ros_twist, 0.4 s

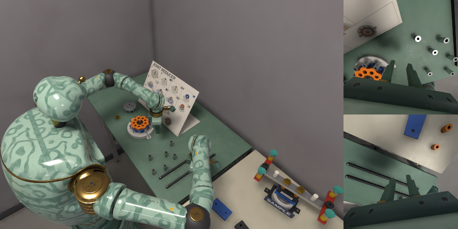R 468 -281 115, 0 0 -100, -81 -59 0, 30. L 482 51 104, 0 1 -100, -57 -82 -1, 33. Base. Camera 81 -624 1002, 42 57 -71, 80 -60 0

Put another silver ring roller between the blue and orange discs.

right_twist: {linear: {x: 0.000, y: 0.000, z: 0.000}, angular: {x: 0.00, y: 0.00, z: 0.00}}
right_gripper: {position: 0.030}
left_twist: {linear: {x: -0.048, y: -0.240, z: -0.042}, angular: {x: 0.00, y: 0.01, z: -1.33}}
left_gripper: {position: 0.033}
cmd_vel: {linear: {x: 0.000, y: 0.000}, angular: {z: 0.000}}
